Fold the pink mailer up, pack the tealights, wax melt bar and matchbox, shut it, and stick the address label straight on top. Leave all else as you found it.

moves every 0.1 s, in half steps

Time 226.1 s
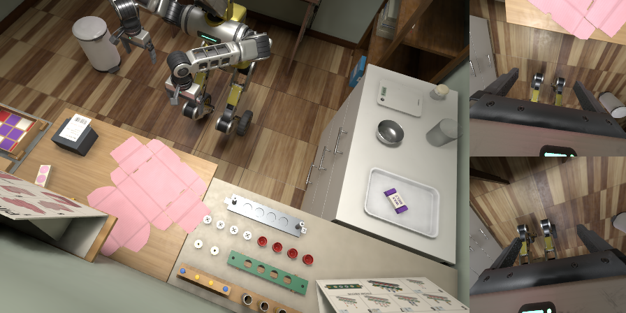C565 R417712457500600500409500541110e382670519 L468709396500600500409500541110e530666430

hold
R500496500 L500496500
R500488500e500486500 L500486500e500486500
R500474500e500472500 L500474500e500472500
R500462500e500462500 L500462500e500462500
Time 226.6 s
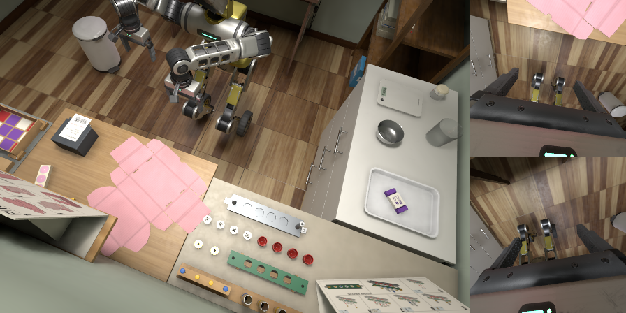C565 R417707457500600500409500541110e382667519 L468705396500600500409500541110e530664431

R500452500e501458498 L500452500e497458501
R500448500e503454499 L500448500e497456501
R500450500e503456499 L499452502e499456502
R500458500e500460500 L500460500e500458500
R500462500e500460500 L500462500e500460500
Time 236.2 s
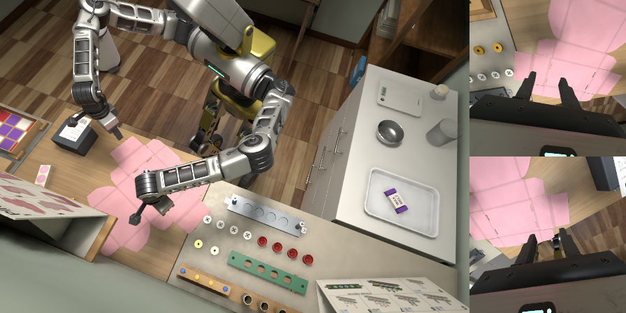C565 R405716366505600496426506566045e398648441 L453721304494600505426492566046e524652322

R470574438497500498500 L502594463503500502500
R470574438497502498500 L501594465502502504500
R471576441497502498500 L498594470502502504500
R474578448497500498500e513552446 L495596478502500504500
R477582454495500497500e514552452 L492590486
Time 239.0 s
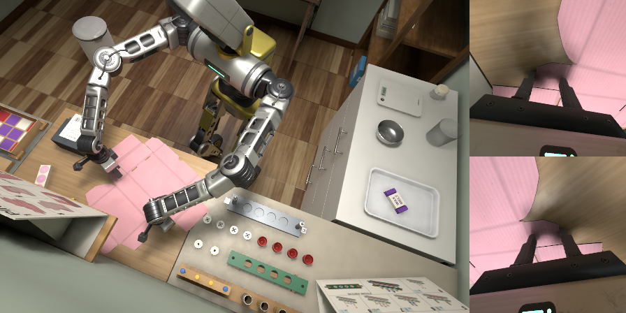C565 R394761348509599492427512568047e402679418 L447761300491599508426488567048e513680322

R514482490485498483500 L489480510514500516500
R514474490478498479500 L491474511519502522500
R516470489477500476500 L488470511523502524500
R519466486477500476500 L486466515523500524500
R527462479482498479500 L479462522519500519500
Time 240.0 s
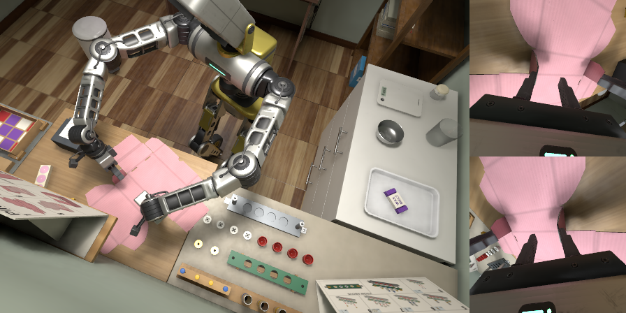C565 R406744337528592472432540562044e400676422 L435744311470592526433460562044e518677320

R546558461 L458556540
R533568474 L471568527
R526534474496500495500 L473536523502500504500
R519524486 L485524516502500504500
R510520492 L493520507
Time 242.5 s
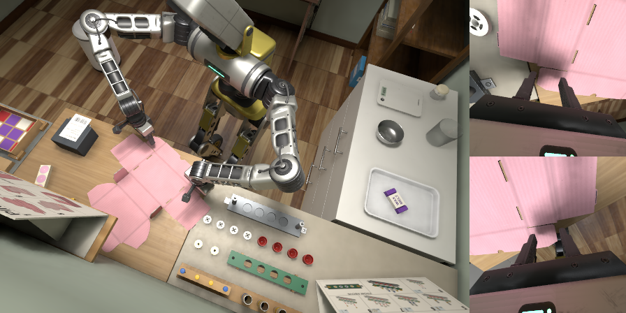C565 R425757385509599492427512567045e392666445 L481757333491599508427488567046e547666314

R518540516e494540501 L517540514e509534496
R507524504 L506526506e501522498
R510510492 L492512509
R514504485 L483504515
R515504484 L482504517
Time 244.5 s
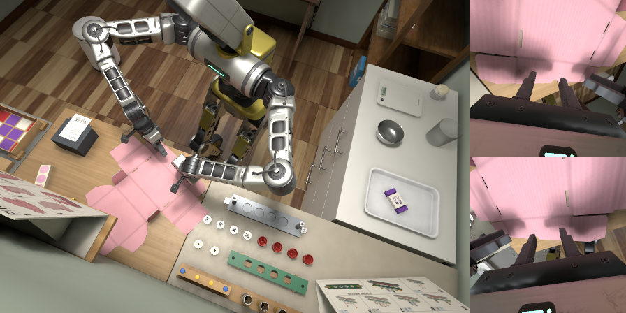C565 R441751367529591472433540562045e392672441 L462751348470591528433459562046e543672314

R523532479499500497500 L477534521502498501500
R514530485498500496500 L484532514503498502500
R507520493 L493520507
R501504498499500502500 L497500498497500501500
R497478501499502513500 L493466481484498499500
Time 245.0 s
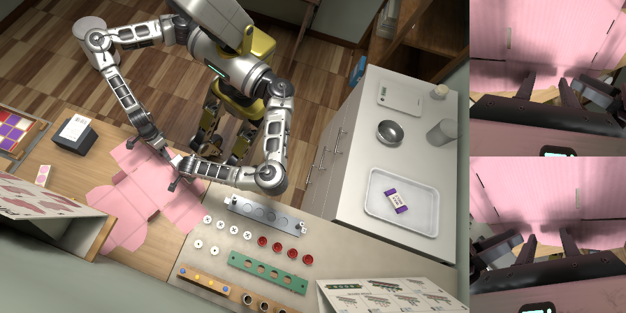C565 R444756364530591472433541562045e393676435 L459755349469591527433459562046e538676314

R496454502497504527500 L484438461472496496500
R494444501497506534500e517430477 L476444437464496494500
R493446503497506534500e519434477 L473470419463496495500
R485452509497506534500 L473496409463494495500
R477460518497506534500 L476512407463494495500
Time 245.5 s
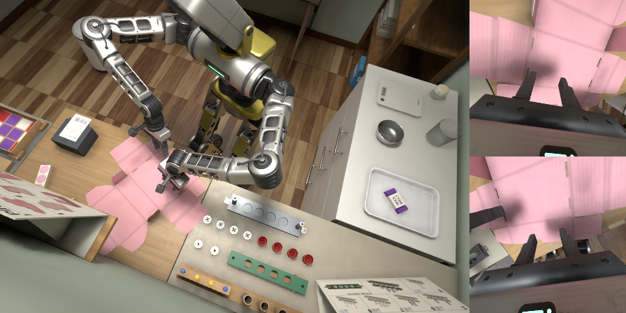C565 R441742365500595468427522564045e397661431 L452746330473596494429484568046e532665316

R469480530497506534500 L480532412464494494500e459496512
R462496537499506535500 L487546420465496495500
R460502541499504535500 L492554452478498498500
R465504537498504532500 L499554483491498499500
R479514522497504519500 L501536498
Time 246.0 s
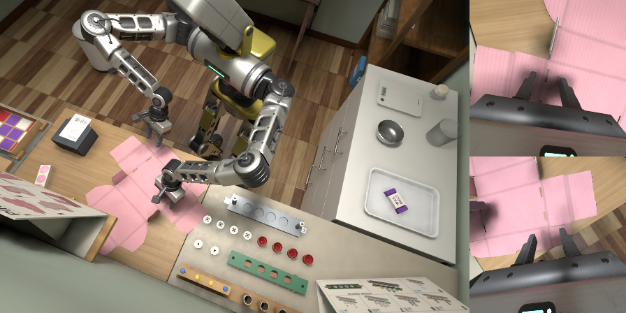C565 R432741375470589466426501568045e399655431 L450759316477594474426500568046e523668318

R493526507
R499542502
R502550501
R502550501
R500542500e504524483
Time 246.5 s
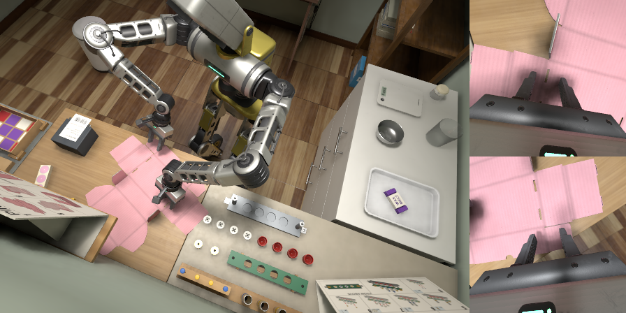C565 R432752375469589466427500568045e398663427 L450759317477594474426500568046e523669318

R500526500
hold
hold
hold
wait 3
R490498508509500489500e482502531 L524484518513502494500
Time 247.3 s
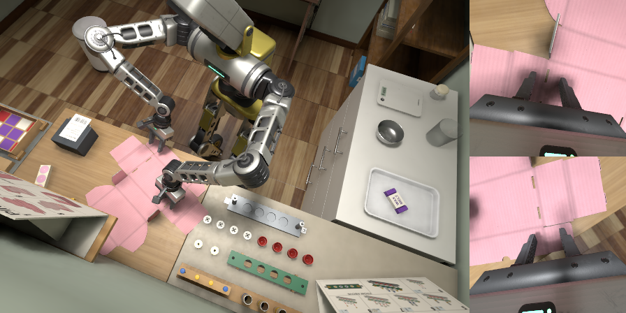C565 R432755375470590467426500568045e399664426 L450759317477594475426500568046e523669318

R481498514518500476500e469506561 L552468533524504489500
R478498517519500470500 L570470535527504487500
R478498517519498470500 L579486529527504487500
R479500515519498470500 L584496525529504488500
R481504514517500470500 L582500524529502488500
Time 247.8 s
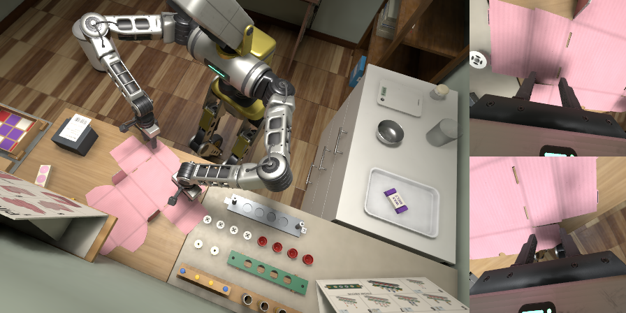C565 R426754379496599484427508568045e393664439 L470754325488599501428490569046e538666315

R489520514514500474500 L569516522520502491500
R497532512514498478500 L555536518510502495500
R501534506 L531538510
R503526499502500497500 L510530506
R509514494 L492514509
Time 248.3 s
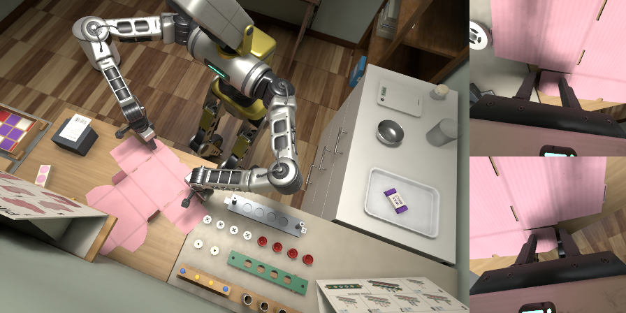C565 R425761381509599491428512569046e392669441 L480761329491599508429488569047e546670314

R514504485 L484504514
R517504485 L484504514
R514504485 L486502510
R511498490496500495500 L489496510504500505500
R511490490490500489500 L490490508509500508500
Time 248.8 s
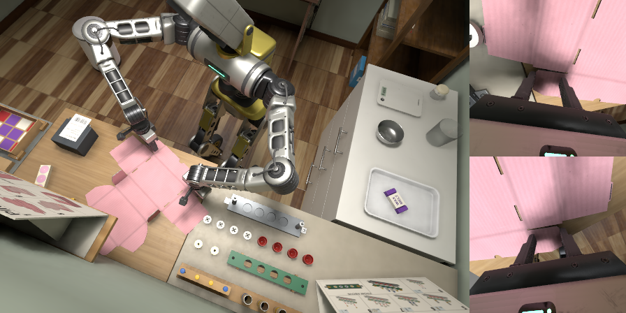C565 R426761380509599492429512569048e393669438 L478761330491599508428488569048e544670314

R511482490484498485500 L490482508515500517500
R511474490478498479500 L490474508519500522500
R512468489476500478500 L489470510523500524500
R513466487476500478500 L487466513521500523500
R522464481481500481500 L481462519519502519500e529500502
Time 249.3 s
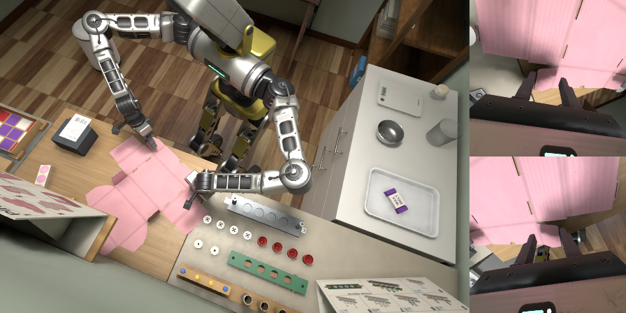C565 R428753378524594476432534565046e390671451 L476753332475594523432466565046e555672314

R529464473486500484500e500494507 L474464526514502516500e509494501
R536470466 L464470534
R543478459 L456480543
R545494455498500499500 L453496544
R543510459 L455510540502500501500
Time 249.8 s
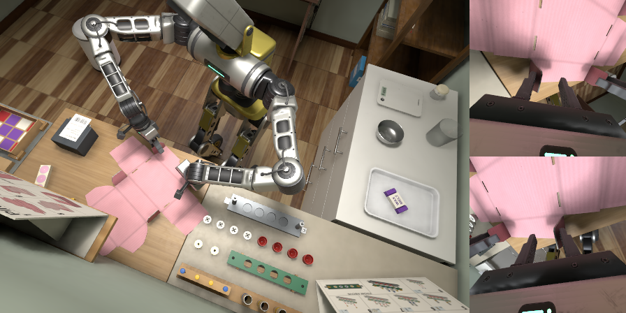C565 R438748368529592472434540564046e391669444 L466748342471592528434460564046e549670314

R538522463 L463522536
R531530470 L469528530
R523534479498500499500 L476532523502500501500
R516532486497500498500 L483532515503500502500
R507520493 L493520507e490508501
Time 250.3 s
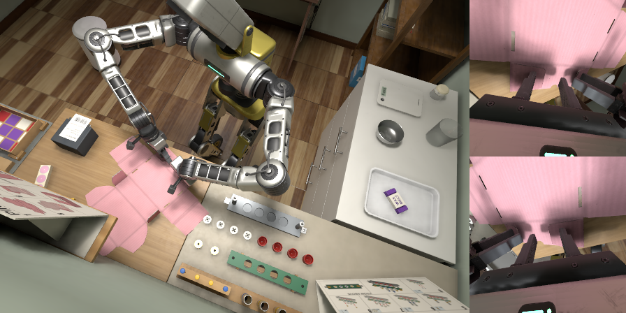C565 R445756362530591471435542563046e394674433 L460756348470591529435458563046e539675314

R502504497497500501500 L497502501499498502500e494492501
R498478499499502513500e506466490 L492468483484498499500
R496454500500504526500e516436479 L486440463471496498500
R494444501498504532500 L479444439464496496500
R493446503497506534500 L475468420463494495500
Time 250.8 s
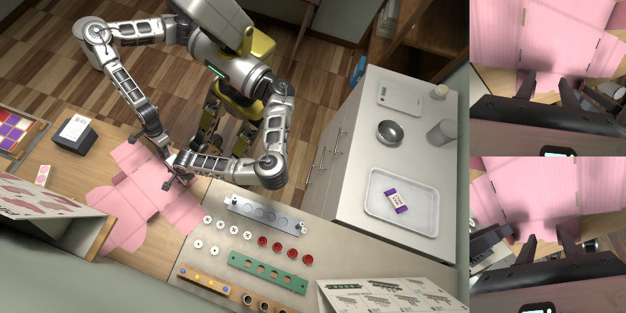C565 R444747362512594469430530564046e397664430 L456746339471595509432473568046e536665316

R485454512497506534500 L473496412464494494500
R479462522499506535500 L478514412463494495500
R473478535499506535500 L483532415463494495500
R469494542497506534500 L487544423464496496500
R467502545498506532500 L492554452478498498500e477540499
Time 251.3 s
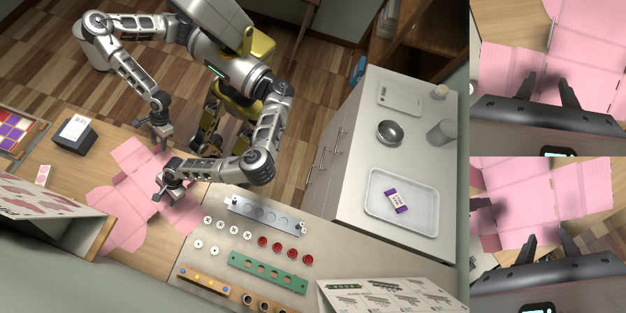C565 R437740370480592467427509568045e401653428 L451753317476594477428499570046e526664318

R469506542500504531500 L498554485
R481514526499502521500 L501536498
R494526510
R499542502
R500550500 L502500501
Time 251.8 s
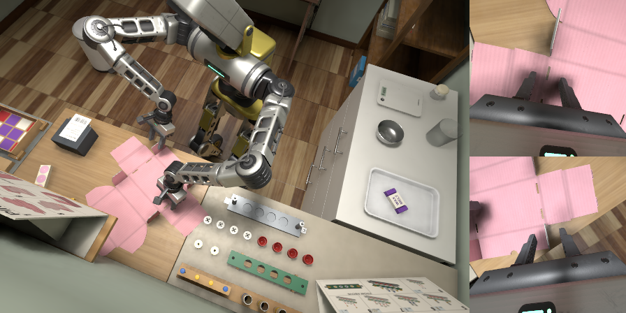C565 R434747375469589467428500569045e402655425 L451759316476594475428500569046e525670318

R500550500
R500542500
R500526500
hold
hold
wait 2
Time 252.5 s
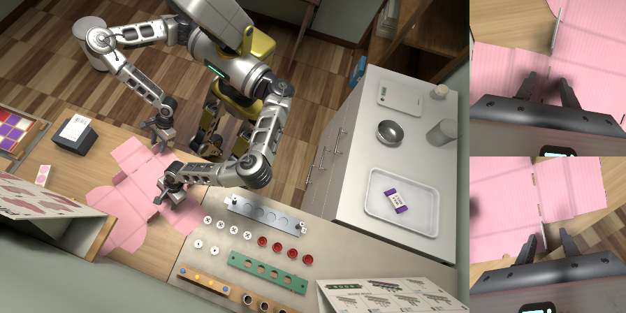C565 R434755375469589467428500569045e402662422 L451759316476594475428500569046e525670318

hold
hold
R500500500500500500494 L500500500500500500540
L500500500500500500540
R500500500500500500494 L500500500500500500540
L500500500500500500524
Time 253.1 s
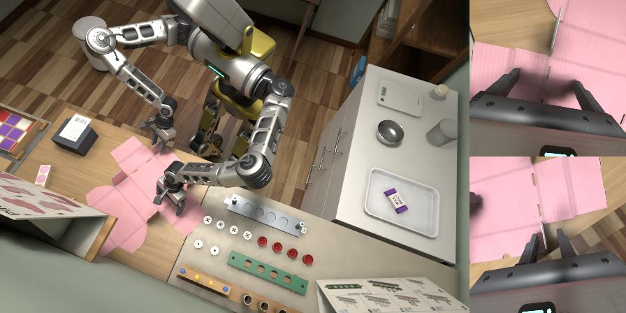C565 R434754375469589467428500569035e402662422 L451759316476594475428500569110e525670318

R500500500500500500494
hold
R500500500500500500494
hold
R500500500500500500494
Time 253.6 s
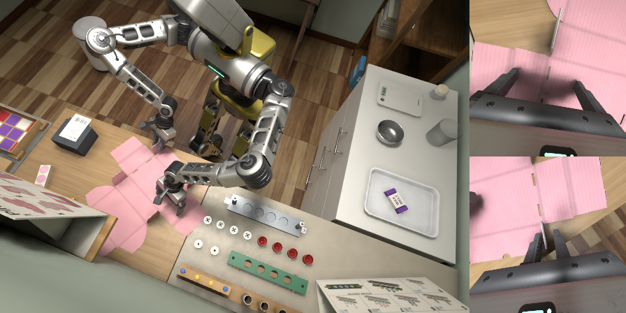C565 R434754375469589467428500569017e402662422 L451759316476594475428500569110e525670318

hold
R500500500500500500494
hold
R500500500500500500497
hold
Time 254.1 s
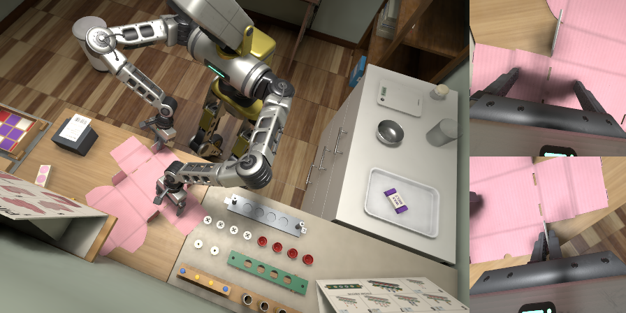C565 R434754375469589467428500569007e402662422 L451759316476594475428500569110e525670318

R500500500502500501497
hold
hold
hold
R502500497503502495497 L499512497
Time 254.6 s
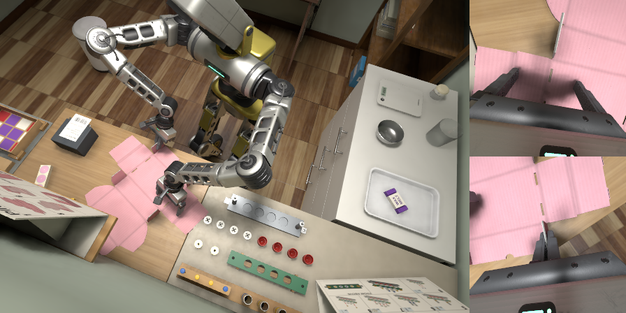C565 R434754375469589468428500569002e402662422 L451759316476594475428500569110e525670318

R504496490512504489500e496504507 L498534492500502500500
R500494486524504477500e488504519 L499540490
R494492484534502465504e489500521 L503538492501502498500
R489492481540500456500e488506519
R487494480542500456500e492524505
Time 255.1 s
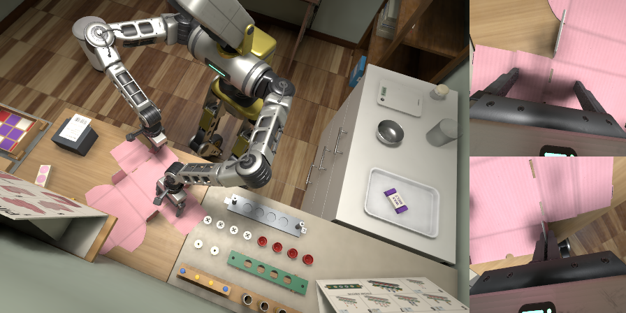C565 R433752372494600496429499570002e400662425 L451760315475593475429500570110e524671318

R485496479542502456500 L503538495
R483500478542502456500
R483506475536502462500
R479512473527502469500
R477520469516502479500
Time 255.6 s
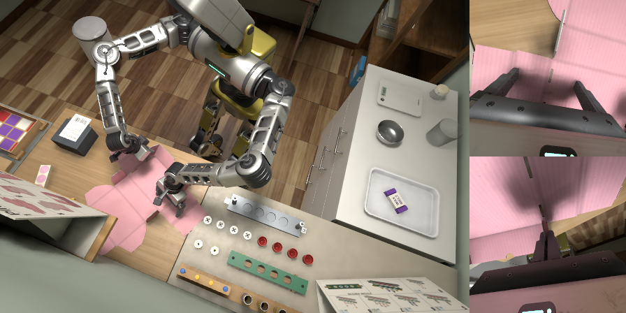C565 R429751368528591530428499570003e402675418 L451760315475593475429500570110e524671318

R472526466
R473532464497502501504
R473538464
R477538469 L504538498496500502500
R483536475 L505538496487500513500e517538492
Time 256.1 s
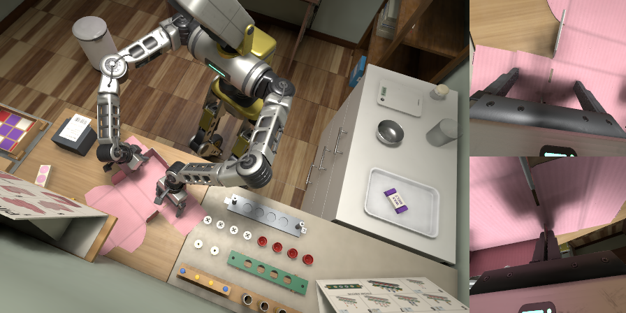C565 R423757362530590532428500569003e407682412 L451760315472592471429500570110e524671318

R489528481 L505536496481500519500e524548489
R494520484 L505536496477500521500
L504536498483500515500
L504538498494500506500
L504538498
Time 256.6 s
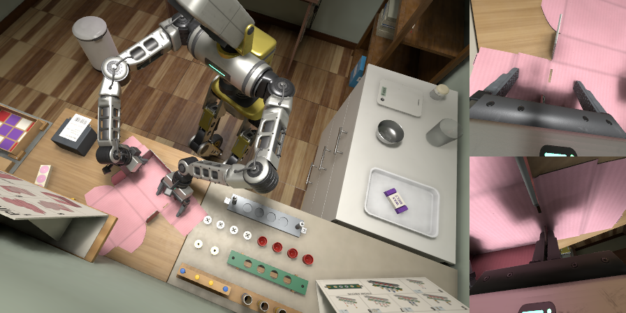C565 R422758361530590531428500569002e408683411 L451760315458580457429500570110e530677316

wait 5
R498510492499502502527
R496508491
R497506493499502502500
R493500496498502503500
R474490481492502509500
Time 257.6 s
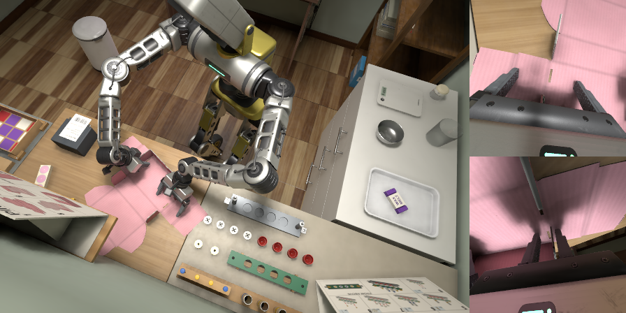C565 R422759360529591530429500570029e408683411 L451760315459581458429500570110e530677316

R454482461486500515500
R442484449481500519500
R442492446481500519500
R442500446481500519500
R443504445481500519500
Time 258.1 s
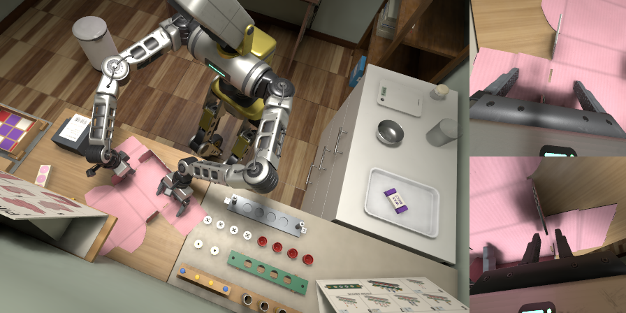C565 R409755348515598514429500570029e410680408 L451760315459581458429500570110e530677316

R441506444483500520500
R445506448484500518500
R465506466488500511500
hold
hold
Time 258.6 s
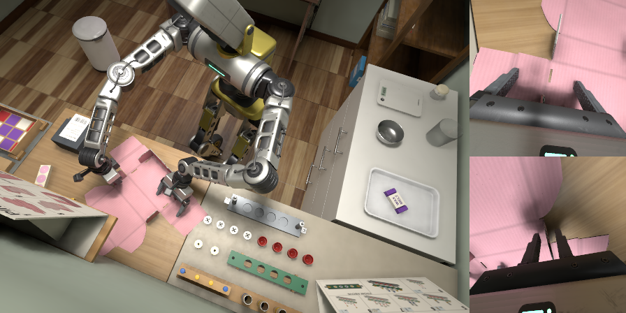C565 R399755339502600502429500570029e414682405 L451760315459581458429500570110e530677316

hold
hold
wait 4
R496508495
R497508493
R499508494
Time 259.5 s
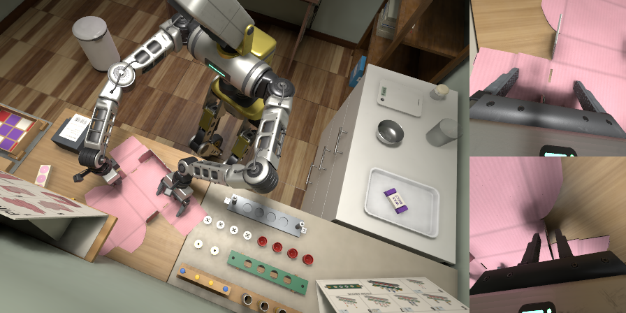C565 R398756338502600502429500570029e415683404 L451760315459581458429500570110e530677316

hold
hold
hold
R498504496502500501494
hold
R498504496501500498494
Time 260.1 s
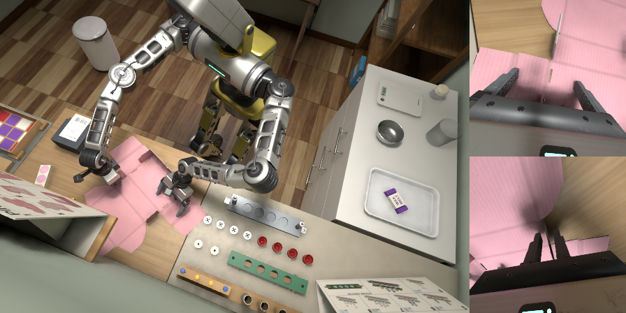C565 R398756338502600502429500570023e415683404 L451760315459581458429500570110e530677316

hold
R499504497500500500494
hold
R497504498500500500497
hold
